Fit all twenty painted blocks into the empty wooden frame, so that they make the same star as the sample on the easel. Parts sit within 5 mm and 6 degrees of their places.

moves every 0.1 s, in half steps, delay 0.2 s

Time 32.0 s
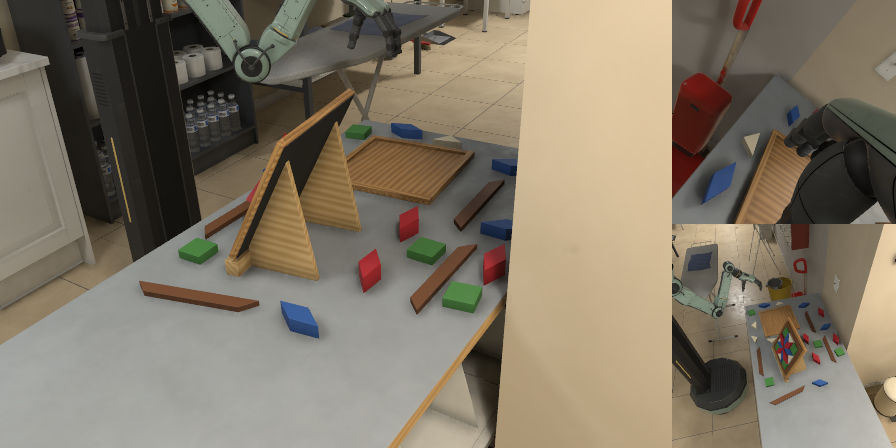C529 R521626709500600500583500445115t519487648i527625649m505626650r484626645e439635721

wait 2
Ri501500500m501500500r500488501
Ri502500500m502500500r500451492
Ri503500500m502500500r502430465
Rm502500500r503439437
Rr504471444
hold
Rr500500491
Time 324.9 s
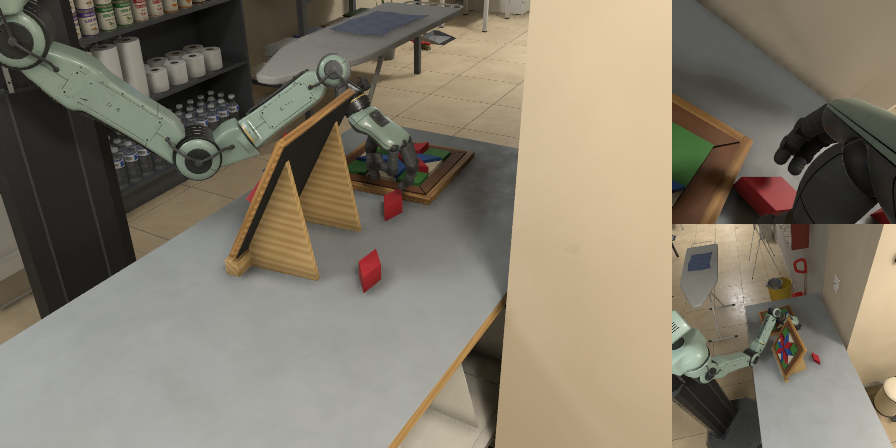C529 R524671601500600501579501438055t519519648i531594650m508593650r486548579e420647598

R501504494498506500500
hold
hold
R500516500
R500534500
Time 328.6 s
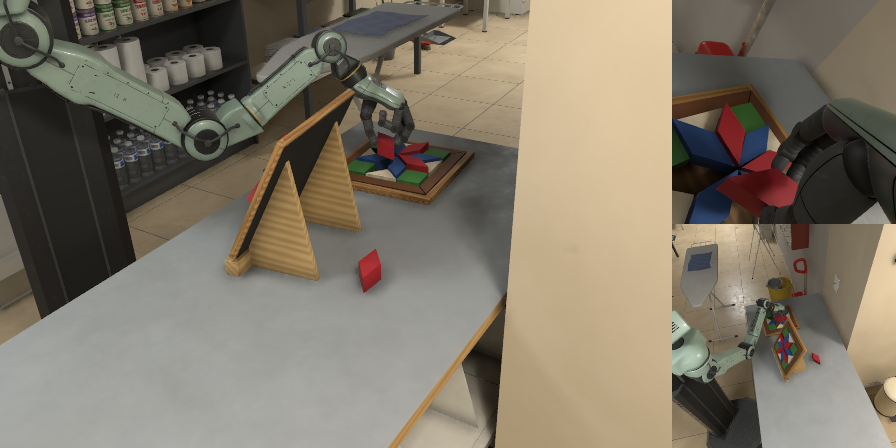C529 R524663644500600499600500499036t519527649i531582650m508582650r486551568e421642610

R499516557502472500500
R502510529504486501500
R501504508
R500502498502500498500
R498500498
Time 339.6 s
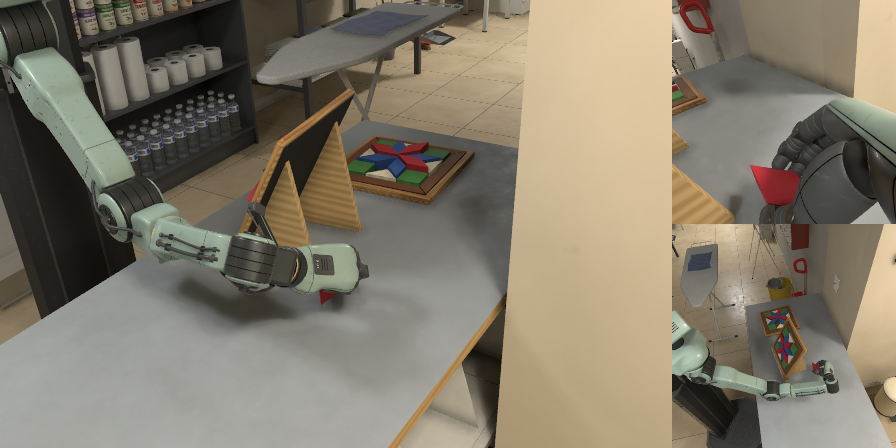C529 R487675513493572569599500510036t520528648i530583650m508583650r486550571e403645529

R411506425r500501497
R425512435
R443516450500498502500
R464518470
R486518488
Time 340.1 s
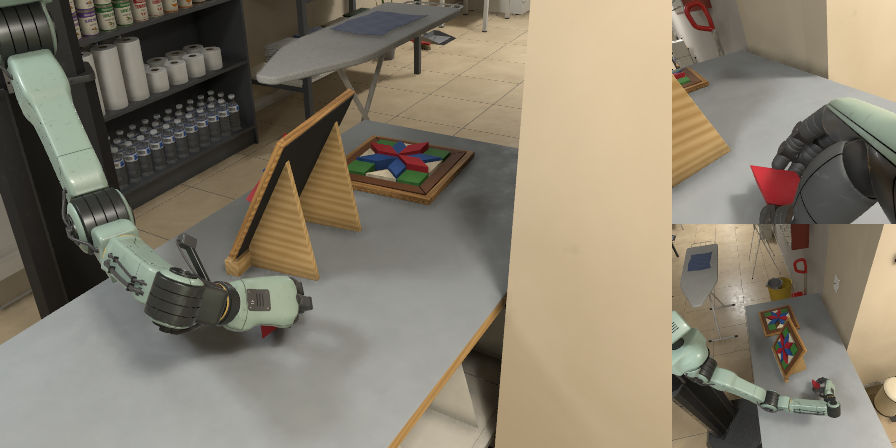C529 R464677494493572569599499510036t520528648i530583650m508583650r486551567e391645519

R496514497
R500508500
R502504500
hold
hold
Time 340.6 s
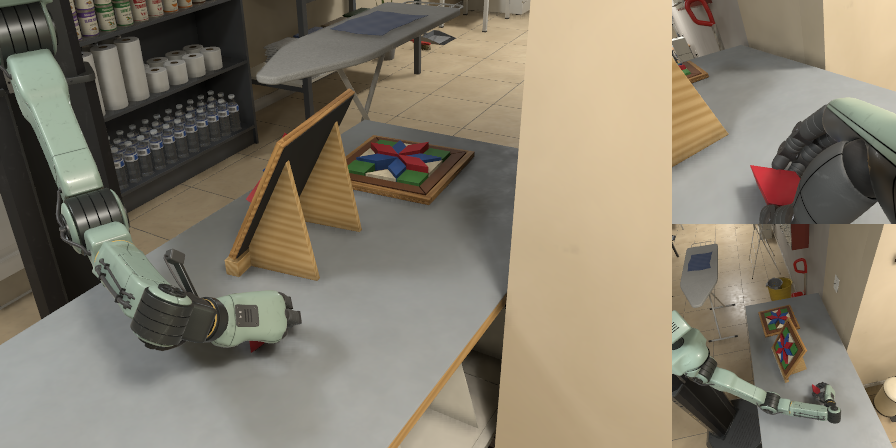C529 R461681491492572569599500511036t520528648i530583650m508583650r486551567e390643517

hold
Rt500505499i500498499m500497499
Rt500499500i500499500m500499500
Ri500501500m500501500
hold
Rt501500500i500502500m500502500
Rt500499500i500502500
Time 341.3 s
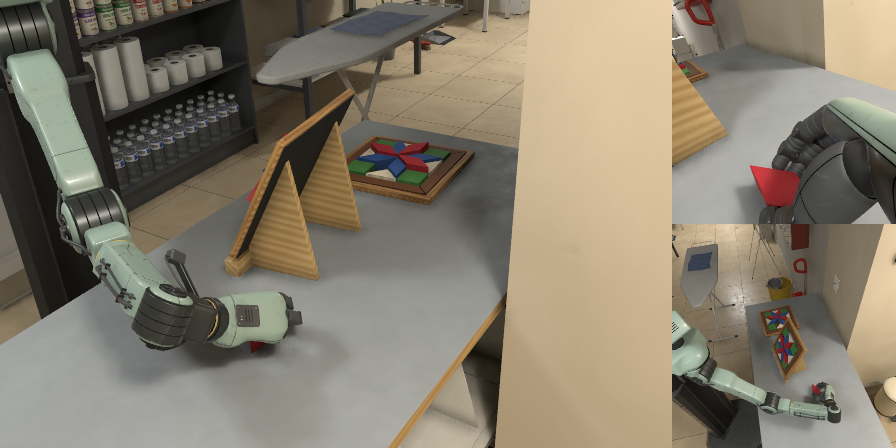C529 R461681491492572569599500511039t520526649i530584650m508584650r486551567e390643517

Rt500495500i500505500m500505500r500500501
Rt500494500i500506500m500506500r500498506
Rm500506500r500497508
Rt500498500m500503500r500497508
Rr500499506
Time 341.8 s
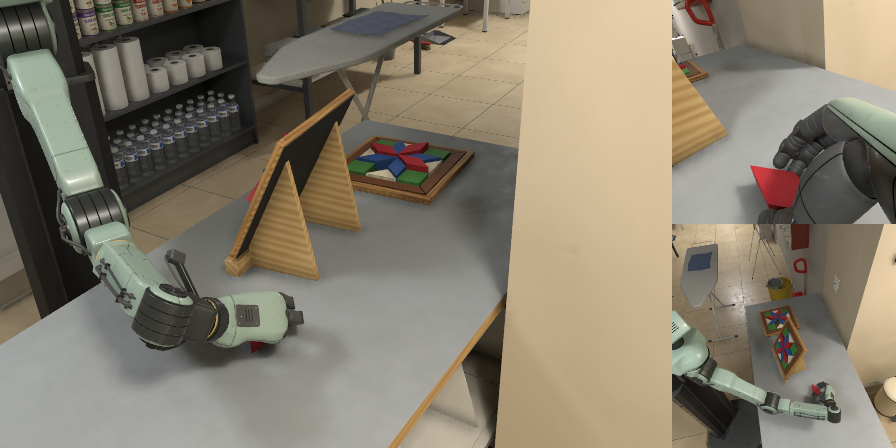C529 R461681491492572569599500511047t520522649i530589650m508589650r486551569e390643517

Rr500500504
Rr500501503
hold
hold
R498496500
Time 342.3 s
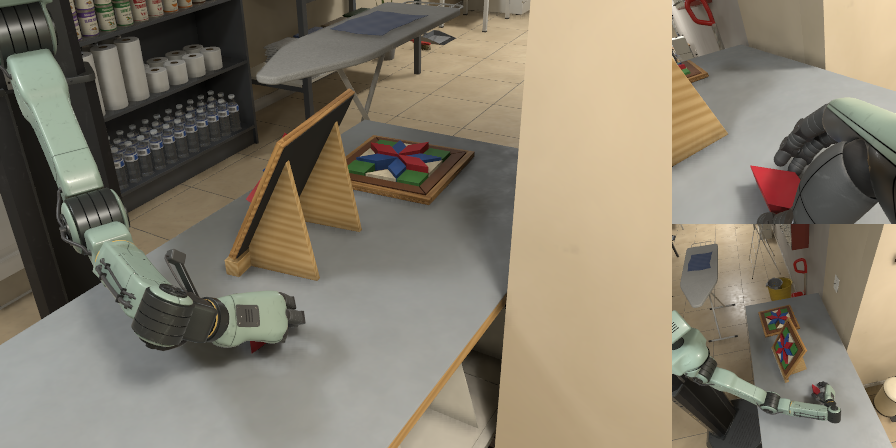C529 R461681491492572569599500511052t520520649i531591650m508592650r486549579e390643517

R498482500e500482500
R500466500e500462500
R502456500e500454500
R500456502e500458500
R500462500e500460500
R500478500e500474500
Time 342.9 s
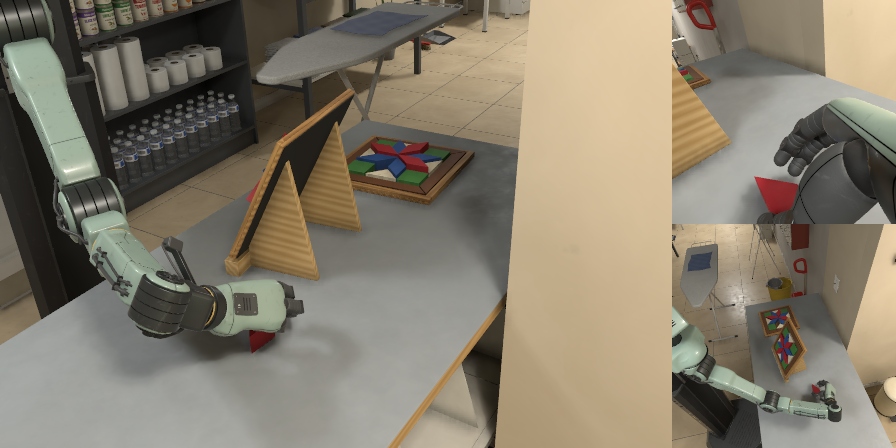C529 R461675491492572569599500511052t520520649i531592650m508592650r486549579e390637517

hold
hold
hold
hold
R500492502490500498500t500499500i500502500m500502500
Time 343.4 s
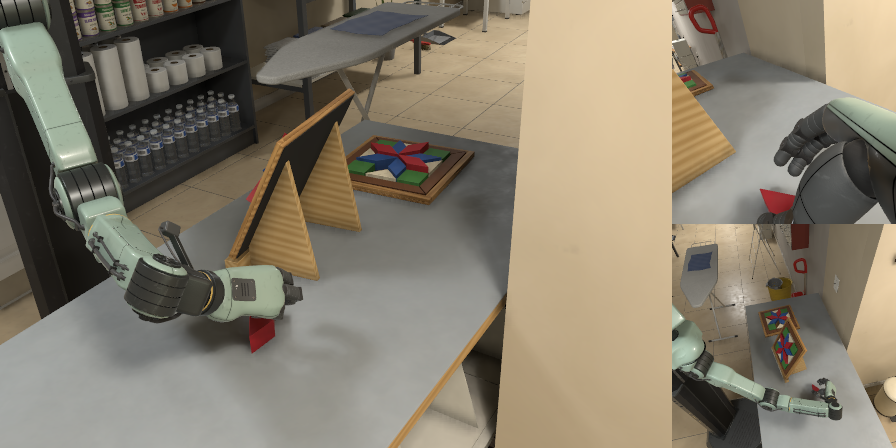C529 R461669491492572569599500511052t520520649i531592650m508592650r486549579e390631517

R499484504478500497500
R499482506468500497500
R499482508460500496500t500499500
R500488510456500495500
R500494512452500494500
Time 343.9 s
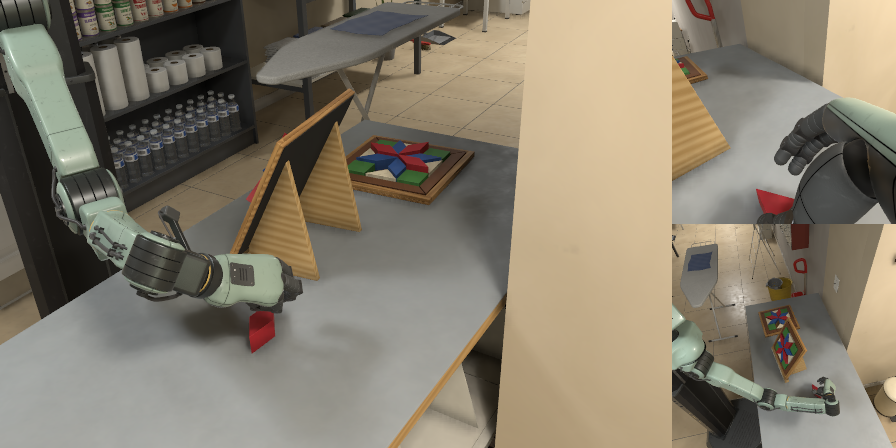C529 R461667491493582557599500511055t520520649i531593650m508594650r486549579e388636522

R500504512450500494500
R500514512450500494500
R498526510460498496500
R499538506472498498500
R500534502484500497500
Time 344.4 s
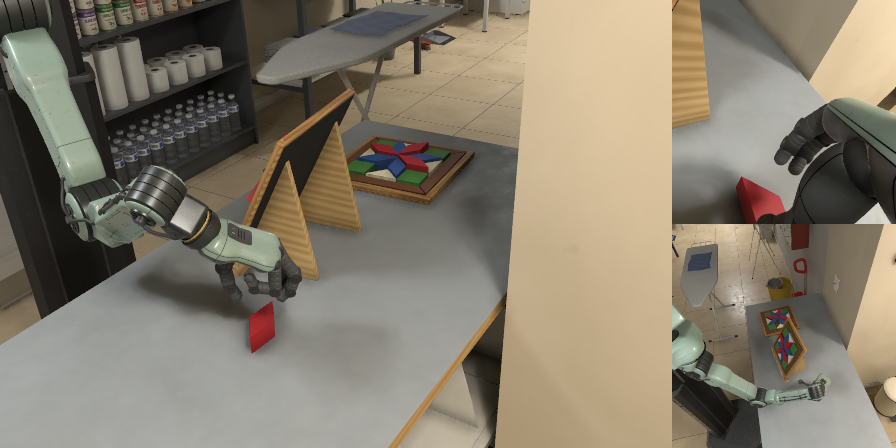C529 R461667492498598519599500510055t520519649i531593650m508594650r486549579e384648537

R500516500
hold
hold
R500518500
R500534500
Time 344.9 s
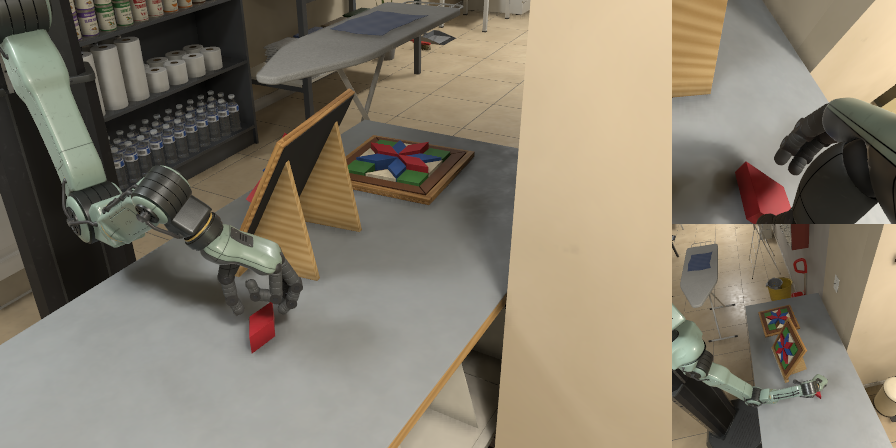C529 R461673492500600500599500511055t520519649i531593650m508594650r486549579e381653543

R500528502
R500514502
R500504500
hold
hold
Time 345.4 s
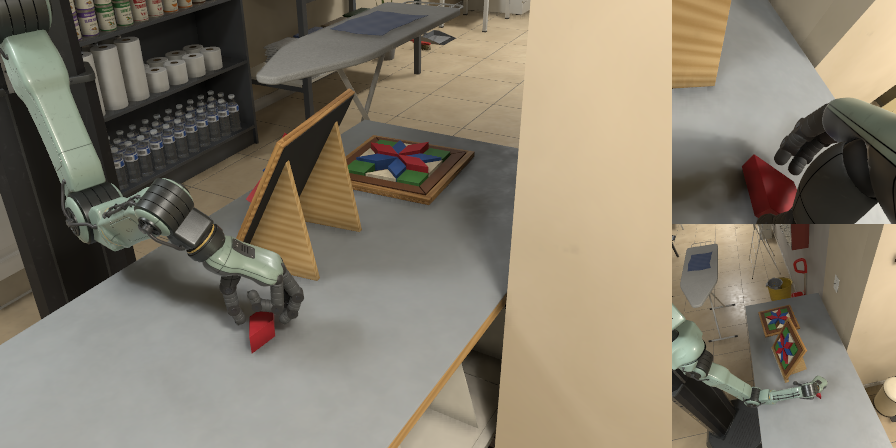C529 R461679492500600501599500511055t520519649i531593650m508594650r486549579e380654545

Rt500504500i500497500m500496500
Rt500505500i500495500m500495500
Rm500495500
Rt500504500i500496500m500495500
Rt500504500i500496500m500495500
Ri500496500m500495500
Rt500504500i500496500m500495500
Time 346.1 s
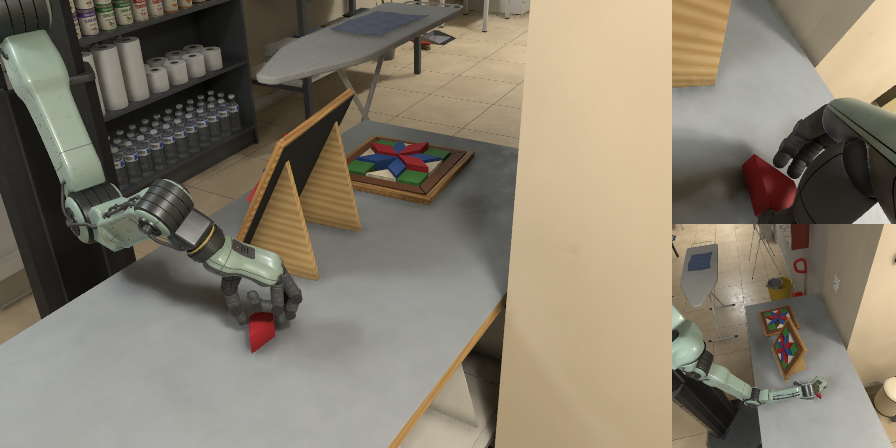C529 R461679492500600500599500511046t520523649i531589650m508589650r486549579e380654545

Rt500504500i500496500m500495500
Rt500499500i500496500m500500499
Rt500502499i500501500m500498499
Rt500507499i500499500m500497499r500500499
Rt500512498i500498499m500495499r500500496
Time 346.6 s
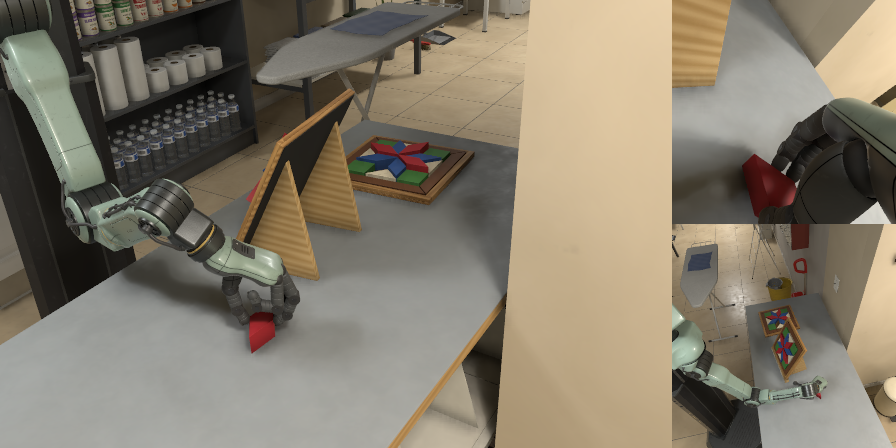C529 R461679492500600500599500511039t520525649i531583650m508583650r486549579e380654545

R500486500i500496499
R504458501i499495499m500494498r500500496
R519430507500502500500r500500497
R540410515500504500500t501510498r500500497
R561404526500508500500r500501497
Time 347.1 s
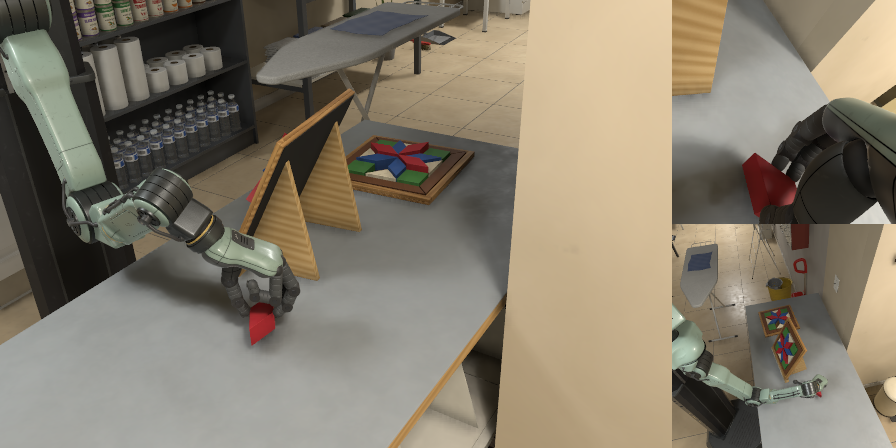C529 R462673493500600500599500510036t520528649i531583650m508583650r486549575e381653544

R577408537500510502500
R587418548500510500500r500501497
R590426557500512500500
R587432566500514500500r500501497
R583436574500514498500
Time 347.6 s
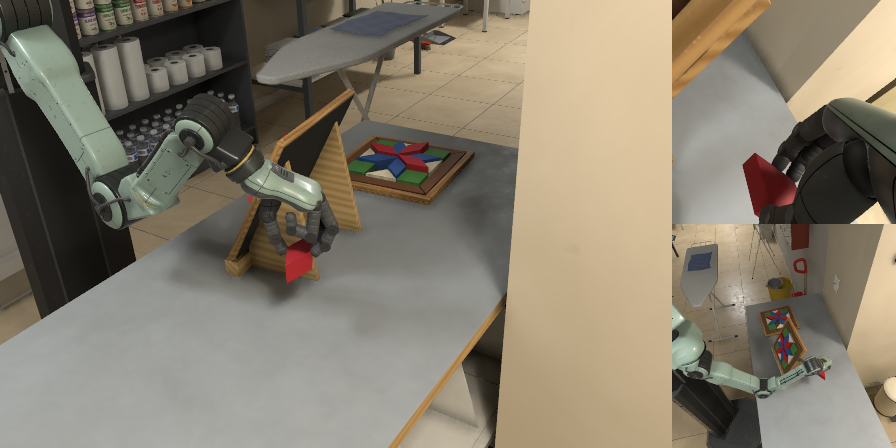C529 R482648502500600500600500502036t520528649i530583650m508583650r486550570e397644540

R580442582500514498500
R577448591500514498500
R573456599500516500500
R569462602498518500500
R564468607498518498500
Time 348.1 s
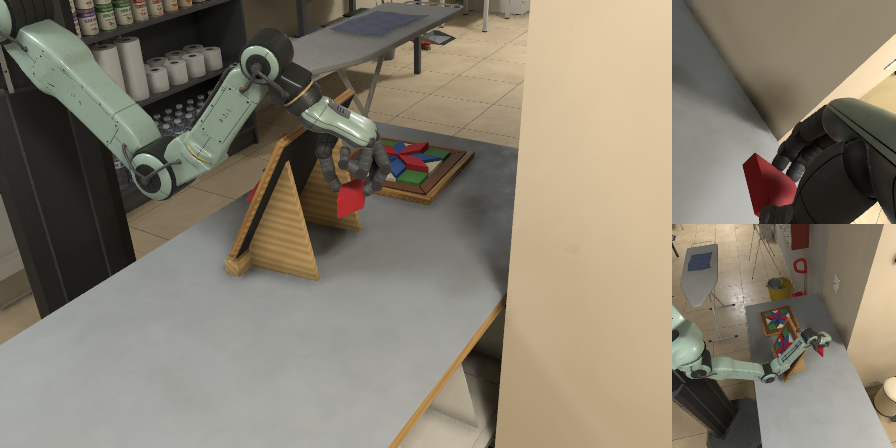C529 R505632524500600501599500488036t520528649i530583650m508583650r486551568e415634548

R557480612500518498500
R552490618500516498500
R548502621498516498500
R541510622498516498500
R533520623500514500500
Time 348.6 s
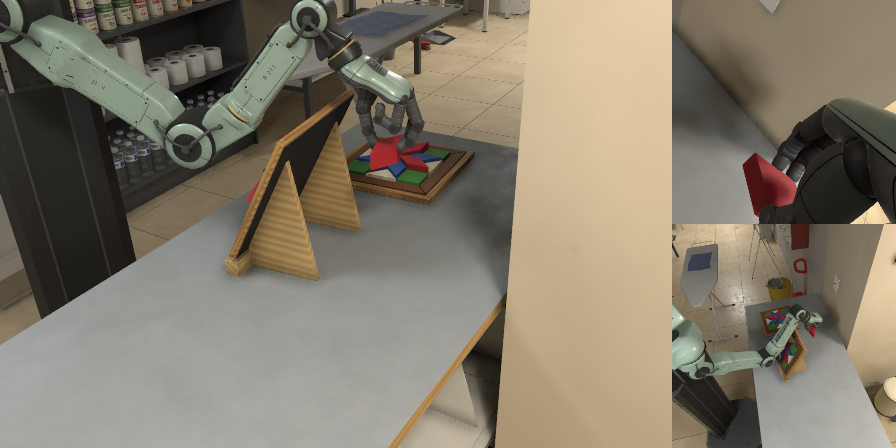C529 R522627555500600500596500471036t520528649i530583650m508583650r486551568e428627567

R527526624500510500500
R519530624500510498500
R509534623500508498500
R503538622500508500500
R495542623500508500500
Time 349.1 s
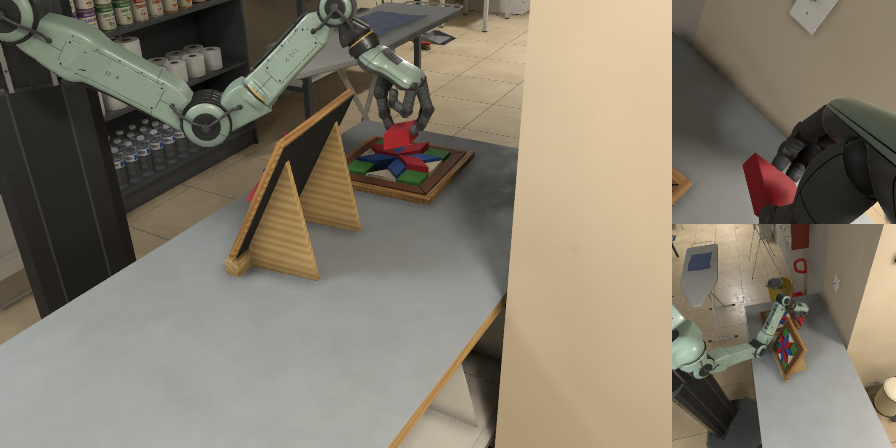C529 R530633590500600500591500459036t520528649i530583650m508583650r486551568e430625588

R489544620500506498500
R481550617500504498500
R476556614500504500500
R473564605500504500500
R471572593500504500500
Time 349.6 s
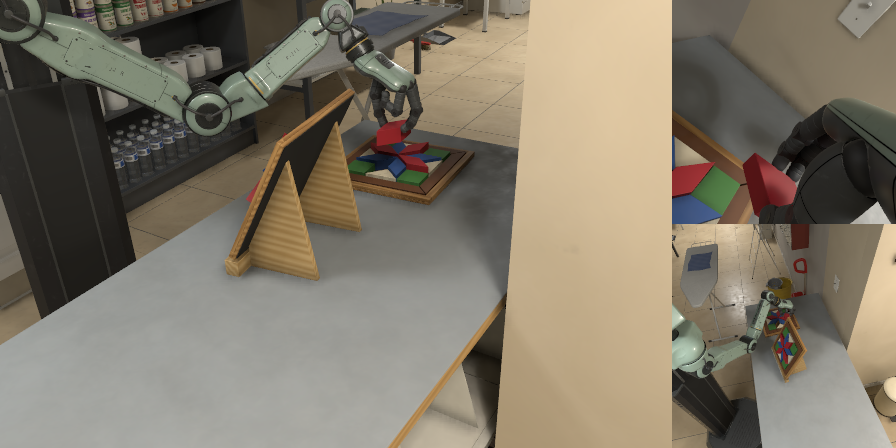C529 R528645620500600500589500454036t520528649i530583650m508583650r486551568e426627607

R476572571
R485566542502502498500
R491546517
R495520505
hold
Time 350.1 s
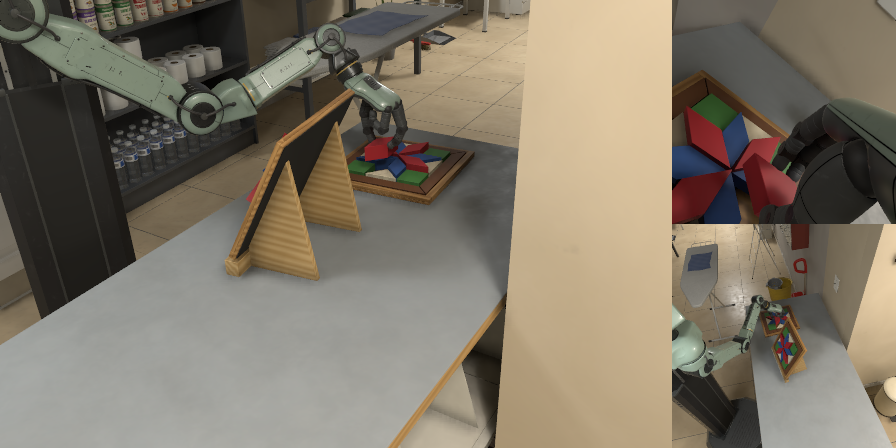C529 R522665643500600500587500451036t520528649i530583650m508583650r486551568e419630617

hold
hold
R500504498500498500500
R500508498
R500510498500498502500
R500512498
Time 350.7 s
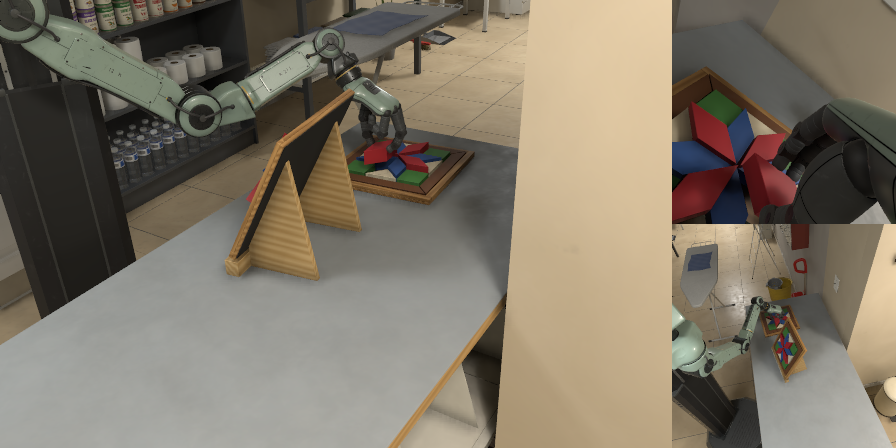C529 R521667643501600500587499451036t520528649i530583650m508583650r486551568e418631616

R500514500
R500514500
R502510502
R504508503
R504508503
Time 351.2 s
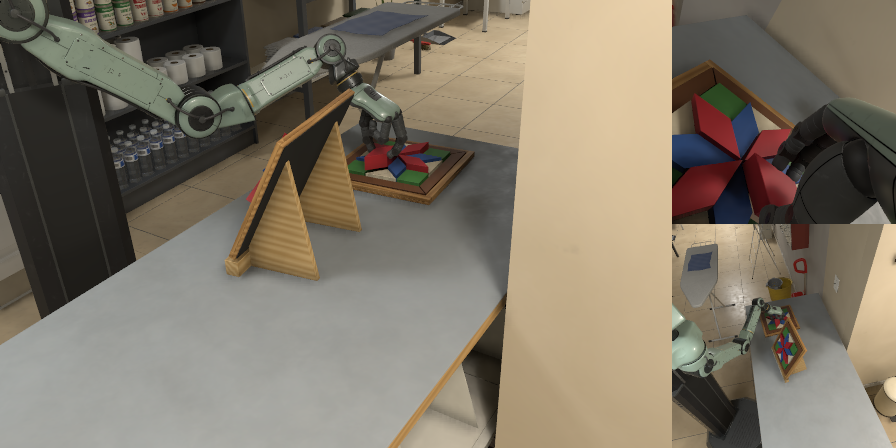C529 R522670643500600500588500452036t520528649i530583650m508583650r486551568e418631616

R500512502
R500514500
R500514500
R498510500
R496508499
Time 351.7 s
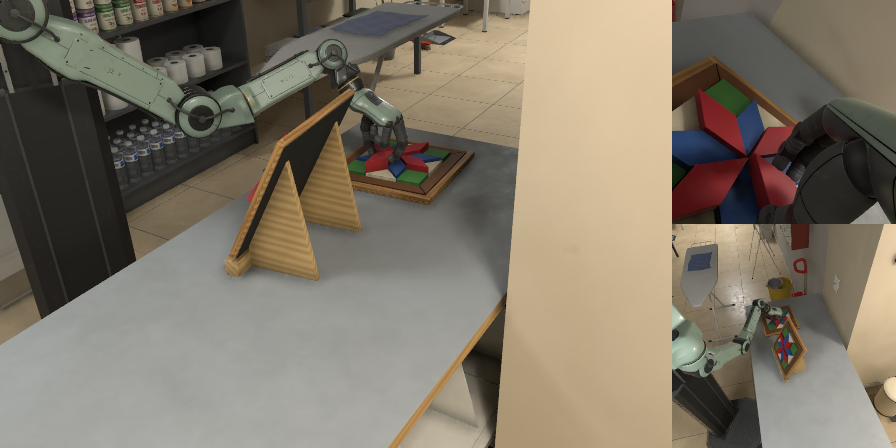C529 R522674643500600500588500452036t520528649i530583650m508583650r486551568e418631616

hold
hold
Rt500507499i500496499m499496499r500501499
Rt500502500i500499500m500499500r500500499
Rt500499500i500501500m500501500r500499500
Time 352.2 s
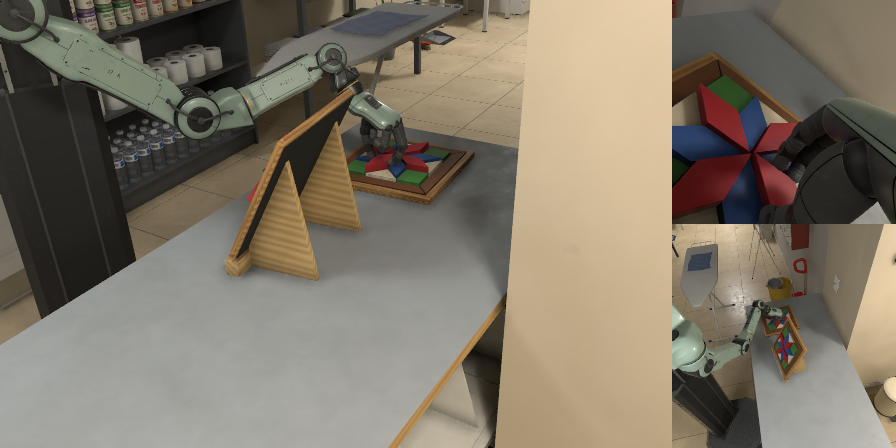C529 R522675643500600500588500452036t520528649i530583650m508583650r486551568e417632616

Rr500499501
Ri500501500m500501500
Rt500499500i500501500m500501500
Rt500497500i500504500m500504500
Rt500495500i500507500m500507500r500499503
Rt500496500r500499506
